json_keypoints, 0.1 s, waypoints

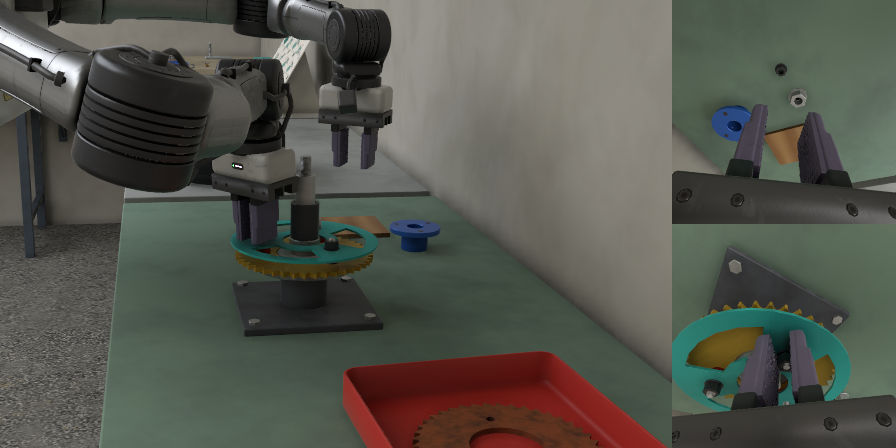R 398 -156 110, 5 5 -100, -74 67 0, 14. L 534 45 162, 0 0 -100, -93 38 0, 30. Base. Camera 419 -1238 418, 7 96 -27, 100 -6 3
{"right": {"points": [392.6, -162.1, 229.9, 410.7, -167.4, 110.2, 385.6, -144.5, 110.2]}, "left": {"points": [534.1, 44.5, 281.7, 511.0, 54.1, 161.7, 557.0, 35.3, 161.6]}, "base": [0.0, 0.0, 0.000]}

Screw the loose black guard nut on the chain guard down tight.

{"right": {"points": [388.9, -158.6, 229.9, 403.1, -165.4, 110.2, 388.7, -142.5, 110.2]}, "left": {"points": [533.9, 44.3, 281.8, 510.9, 54.1, 161.9, 557.2, 36.0, 161.8]}}
